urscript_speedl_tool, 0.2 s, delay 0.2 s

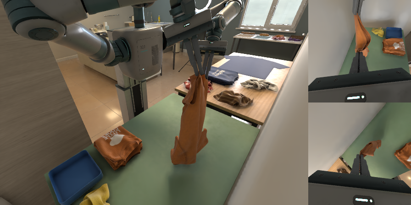R 143 191 453, 35 94 -5, -93 35 13, 3. L 217 273 587, -28 69 -67, -92 2 40, 3. Base. Camera 699, -2 57 82, 100 4 0

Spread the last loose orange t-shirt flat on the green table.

speedl(in_tool([-0.044, 0.024, 0.070, 0.21, -0.09, -0.24]), a=5) # right
rq_move(243) # right
speedl(in_tool([0.010, -0.033, -0.146, -0.16, -0.47, 0.27]), a=5) # left
rq_move(255) # left
set_base([0.000, 0.000, 0.00])
